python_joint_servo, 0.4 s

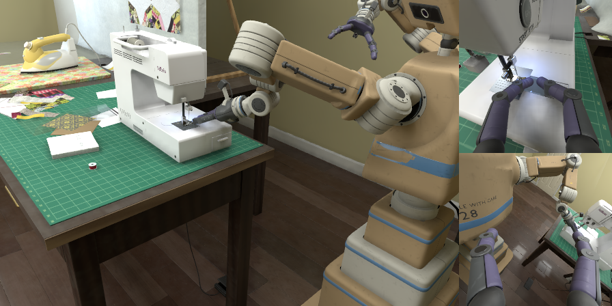R joints 102 36 -55 95 -67 53 141, 323 -60 291, -34 84 -41, 80 49 35, 126, tips 0 -74 146, 0 74 147. L joints -50 133 41 126 -55 -57 -95, 528 388 88, 87 25 -42, 28 -96 1, 4, tips 0 10 145, 0 -11 146. Torso joints 389. Camera -310 1021 494, 66 -60 -44, -66 -75 3
right.servo_j([1.776, 0.636, -0.966, 1.666, -1.163, 0.928, 2.458])
right.gripper.move(0.126)
right.move_thumb(0.000, -0.074, 0.146)
right.move_index(0.000, 0.074, 0.147)
left.servo_j([-0.868, 2.317, 0.719, 2.205, -0.957, -0.988, -1.664])
left.gripper.move(0.004)
left.move_thumb(0.000, 0.010, 0.145)
left.move_index(0.000, -0.011, 0.146)
torso.move(0.389)

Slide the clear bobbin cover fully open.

right.servo_j([1.779, 0.633, -0.971, 1.658, -1.165, 0.931, 2.453])
left.servo_j([-0.916, 2.445, 0.749, 2.204, -1.093, -0.972, -1.449])
left.gripper.move(0.010)
left.move_thumb(0.000, 0.015, 0.147)
left.move_index(0.000, -0.012, 0.147)
